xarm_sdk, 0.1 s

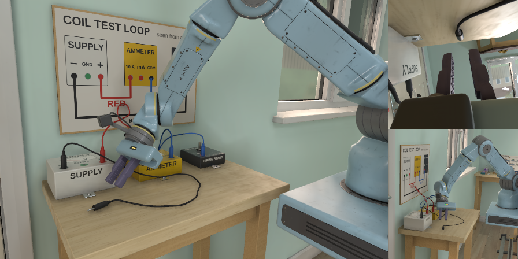R 384 506 49, -20 68 -71, -96 -29 0, 20. Camera -141 685 264, 79 -58 -19, -59 -81 4
arm.set_servo_cartesian([384.2, 506.4, 49.4, -179.7, 44.9, -73.0])
arm.set_gripper_position(233)

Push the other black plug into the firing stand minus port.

arm.set_servo_cartesian([378.5, 519.3, 39.4, -179.7, 44.9, -73.5])
